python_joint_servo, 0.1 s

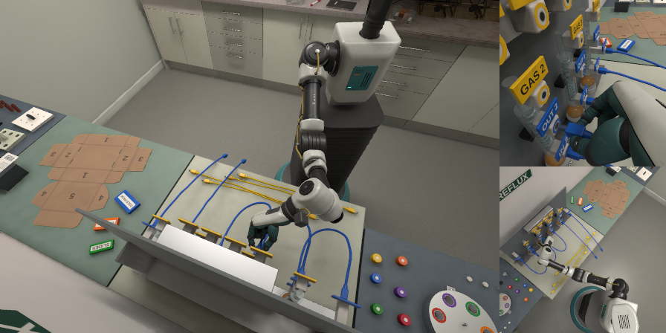R joints 59 2 57 -45 -87 113, 687 -390 1024, 61 -20 -76, -32 -95 -1, 2, tips 15 35 124, 16 60 125, 6 45 63, -10 43 56, -22 42 51. Torso joints 313. Base. Camera 860 -385 1679, -57 -5 -82, -3 100 -4
arm.servo_j([1.023, 0.042, 0.994, -0.789, -1.512, 1.979])
arm.gripper.move(0.002)
arm.move_thumb(0.015, 0.035, 0.124)
arm.move_index(0.016, 0.060, 0.125)
arm.move_middle(0.006, 0.045, 0.063)
arm.move_ring(-0.010, 0.043, 0.056)
arm.move_little(-0.022, 0.042, 0.051)
torso.move(0.313)
base.move(0.000, 0.000, 0.000)

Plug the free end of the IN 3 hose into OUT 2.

arm.servo_j([1.049, 0.045, 0.942, -0.791, -1.501, 1.995])
arm.gripper.move(0.000)
arm.move_thumb(0.019, 0.065, 0.111)
arm.move_index(0.022, 0.031, 0.111)
arm.move_ring(-0.010, 0.043, 0.055)
arm.move_little(-0.021, 0.041, 0.052)
